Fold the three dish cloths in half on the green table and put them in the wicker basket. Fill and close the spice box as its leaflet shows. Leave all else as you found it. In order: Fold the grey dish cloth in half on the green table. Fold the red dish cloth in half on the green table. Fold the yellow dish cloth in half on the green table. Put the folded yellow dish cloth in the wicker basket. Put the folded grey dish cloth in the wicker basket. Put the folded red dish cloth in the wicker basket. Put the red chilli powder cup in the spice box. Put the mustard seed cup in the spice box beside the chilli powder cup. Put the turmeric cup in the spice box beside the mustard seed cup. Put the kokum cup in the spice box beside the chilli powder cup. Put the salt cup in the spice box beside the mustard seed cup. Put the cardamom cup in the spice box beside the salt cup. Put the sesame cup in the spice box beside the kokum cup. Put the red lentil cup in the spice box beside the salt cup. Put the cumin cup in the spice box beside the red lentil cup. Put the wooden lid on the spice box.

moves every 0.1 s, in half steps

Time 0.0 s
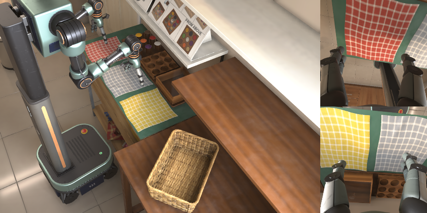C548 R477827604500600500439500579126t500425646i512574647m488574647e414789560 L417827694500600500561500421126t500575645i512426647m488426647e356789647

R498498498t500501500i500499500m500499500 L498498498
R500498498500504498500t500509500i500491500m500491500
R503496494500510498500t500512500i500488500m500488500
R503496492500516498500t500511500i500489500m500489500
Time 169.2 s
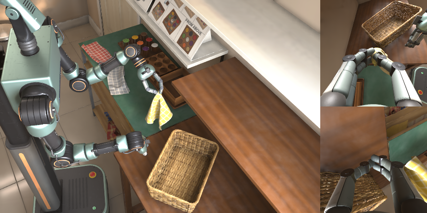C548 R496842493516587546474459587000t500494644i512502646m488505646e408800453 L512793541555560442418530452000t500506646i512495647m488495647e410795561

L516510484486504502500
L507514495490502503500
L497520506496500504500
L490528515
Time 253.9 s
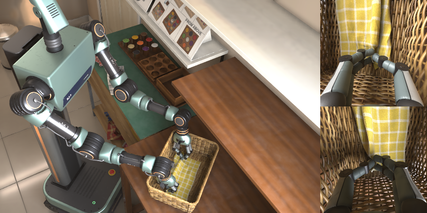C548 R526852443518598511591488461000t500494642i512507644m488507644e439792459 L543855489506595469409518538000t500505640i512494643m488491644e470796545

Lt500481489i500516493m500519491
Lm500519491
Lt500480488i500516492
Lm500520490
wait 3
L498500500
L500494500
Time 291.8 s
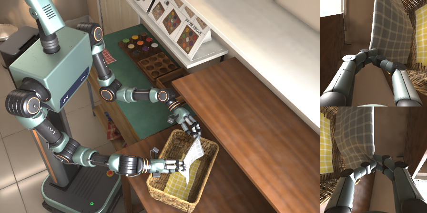C548 R538803439594531511533406487000t500498640i512508645m488509645e411808463 L556804484559531426468594513000t500501641i512501642m488491646e450808557

R534530488501508512500 L534530486507492509500
R519518494499506506500 L519518492505494507500
R504504498
hold
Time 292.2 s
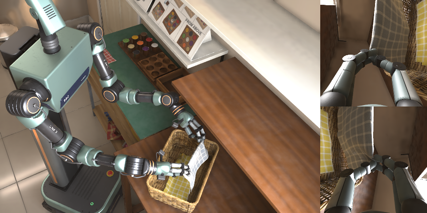C548 R542807438593535508536408486000t500498640i512508645m488509645e415806463 L560807482561535429463592515000t500501641i512501642m488491646e453806554

R496496502500500500500 L496496502
hold
hold
R513514493503504510500 L515514494505496509500
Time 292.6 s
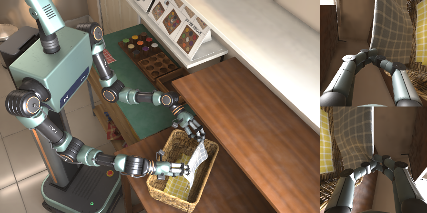C548 R542808438593536508537408485000t500498640i512508645m488509645e416806463 L560808482561536429463592515000t500501641i512501642m488491646e453806554

R527528489504508521500 L527530489510492515500
R529534489503510525500 L528534487514492520500
R523534492503510525500 L521534490514492520500
R515530496504508523500 L515528494514490520500
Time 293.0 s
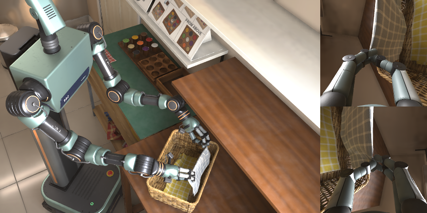C548 R548815435586550504550416480000t500498640i512508645m488508645e424802461 L566815479559550436451585520000t500501641i512501642m488491646e460802549

R510526497504508523500 L509526495516490520500
R506524499501508524500 L506522497516492518500
R506522499501508524500 L506524497516492518500
R504524498502508522500 L502524498514492518500
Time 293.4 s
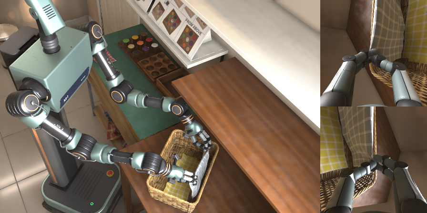C548 R550822435575566499564427475000t500498640i512508645m488508645e430797461 L568822479554566448436573526000t500501641i512501642m488491646e465798545

R500524500501508524500 L498526500514492518500
R494526503501508524500 L494526501514494518500
R489526507504506523500 L487526505514494518500
R485526508504504523500 L485526506514496518500
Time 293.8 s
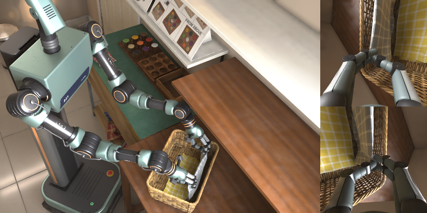C548 R549829435562578497574440470000t500498640i512508645m488508645e436793461 L566829479547578458426561530000t500501641i512501642m488491646e469794541

R481526508502504522500 L483528506514496518500
R479528508502504522500 L479528508514496520500
R477530510504504523500 L475528509514498520500
R475528511506502521500 L475526509512498517500
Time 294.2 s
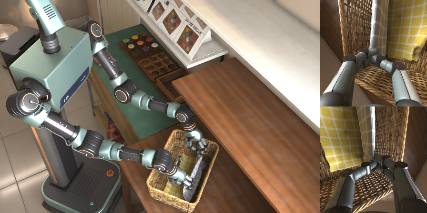C548 R544836437549587498582453466000t500498640i512508645m488508645e439790460 L562836481536587467418546534000t500501641i512501642m488491646e471791539

R475526511506502519500 L475526509510498517500
R473526511506502521500 L473526511510498517500
R473524511506500519500 L473524511508500517500
R475522511506500519500 L473524511508500517500
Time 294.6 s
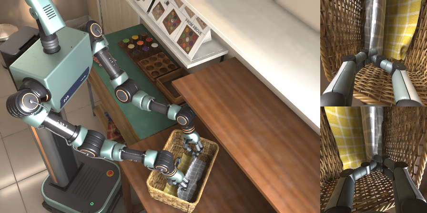C548 R538842439536593502587467464000t500498640i512508645m488508645e440789460 L556842483524593474413533536000t500501641i512501642m488491646e472789538

R475520509504500517500 L475522511508500517500
R475518509504500517500 L475518509508500515500
R473520511506500517500 L475518509506500515500
R475518509506500515500 L475518509506500515500
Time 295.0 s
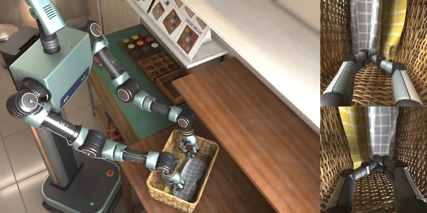C548 R534846441525597505590479463000t500498640i512508645m488508645e442787459 L552846485515597478410522537000t500501641i512501642m488491646e474788538

R477516510505500513500 L477516512507500513500
R477514510505500511500 L477514512505500513500
R477514510505500511500 L477514510505500513500
R477514508505500511500 L479512510505500511500
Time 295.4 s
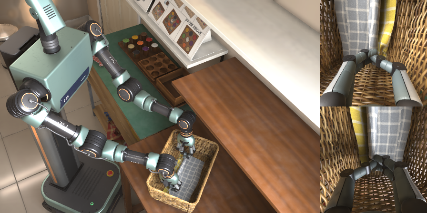C548 R529850443516598508592488462000t500498640i512508645m488508645e442787458 L547850487505598483408511538000t500501641i512501642m488491646e475787538

R479512508503500510500 L481512508503500508500
L487508507
L494500503
hold
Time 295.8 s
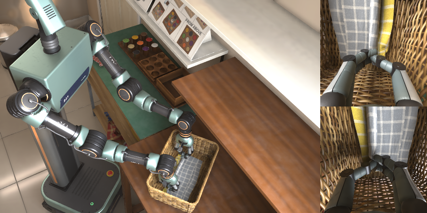C548 R526852444512599510592493462000t500498640i512508645m488509645e442786458 L544852488501599484408507538000t500501641i512501642m488491646e475787538

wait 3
R496498502
L496498502
hold
hold
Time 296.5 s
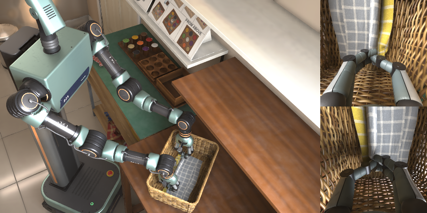C548 R526852444512599510592493462000t500498640i512508645m488509645e442786458 L544852488501599484408508538000t500501641i512501642m488491646e475787538

hold
R496498502t500516491i500482491m500481491 Lt500483489i500511494m500522489
Rt500504498i500492496m500491496 L496496502t500494497i500501499m500512495
R494496501t500488504i500505500m500505500 Lt500512503i500486503m500496499
Rt500485505i500507501m500507501 L494496503t500514505i500487504m500496501
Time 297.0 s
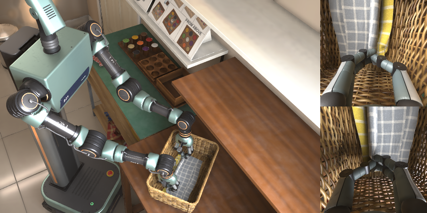C548 R526852444512599510592493462000t500494642i512509645m488510645e442787458 L544852488501599484408508538000t500504642i512495644m488490646e474788538

R496494502t500478505i500514501m500514501 L496496504t500524505i500482504m500487501
R498492502t500489503i500508501m500507501 L498494502t500512503i500492502m500493501
R500490500t500491501i500509501m500508501 L500490500t500510500i500490500m500490500
R502486498 L502486498t500502500i500495500m500497500
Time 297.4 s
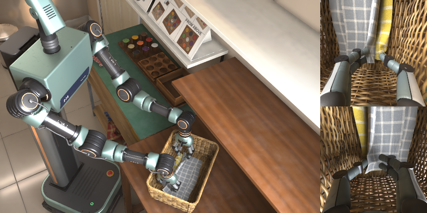C548 R526851444512599510592493462026t500477646i512521647m488520647e442787459 L544851488501599484408507538024t500522645i512481646m488480647e474788538

R502480498m500505500 L502480498t500504500i500493500m500495500
R504474498500500498500t500498500i500503500m500504500 L504474498t500503500i500495500m500496500
R506466499501500490500 L506464497495500493500t500503500
R508458497500500484500t500499500 L510458497489500487500i500498500
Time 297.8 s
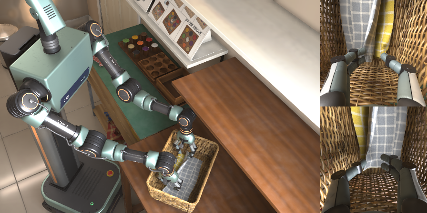C548 R528845444516598510592489462033t500475646i512524647m488525647e441787459 L546845487505598481408511538033t500526646i512476646m488475647e474788538

R509454495498500480500i500501500 L508454497486500484500
R509456495498498480500 L508456497486502484500
R504472496500498486500 L504472498491502489500
L502490500
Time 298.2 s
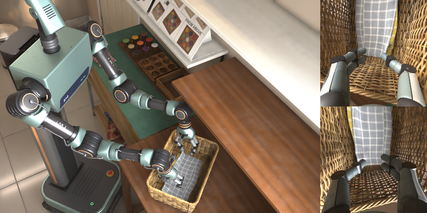C548 R530837443528596510590477463034t500474646i512525647m488525647e438791460 L548838487513595474410523537034t500526646i512475646m488475647e470792540

hold
hold
hold
R496490502499500494500 L498490502494500495500
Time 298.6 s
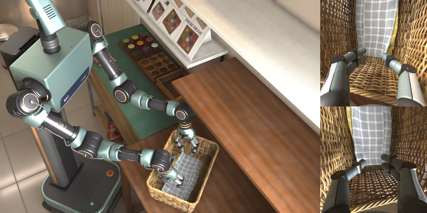C548 R530838443528596509590477463034t500474646i512525647m488525647e438791460 L548838487514595473410523537034t500526646i512475646m488475647e470792540

R496486502500498486500 L496484502489502491500
R496482502502496480500 L496480504485504488500
R494478499502496478500 L496480504483504486500
R494476499503494476500 L496478504482504484500
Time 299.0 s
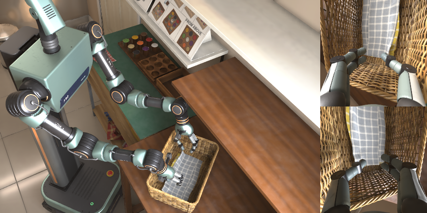C548 R530834443542590511587464465034t500474646i512525647m488525647e432796462 L548834487522590462414536536034t500526646i512475646m488475647e466796543

R496474502503494474500 L496476504480506484500
R496472502503494472500 L496472504478506483500
R494472501503494470500 L495470506478506481500
R488470503503492470500 L491468507478508479500
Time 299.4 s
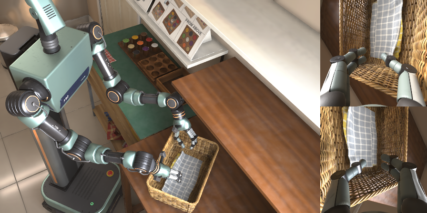C548 R529828443559579515579448468034t500474646i512525647m488525647e424801462 L547828487531579447421552533034t500526646i512475646m488475647e460802548

R481466504503492470500 L485466508476508479500
R475466509501492470500 L475468511478508479500
R466470512503490472500 L468470515480510482500
R462478516506492485500 L462478516485508492500
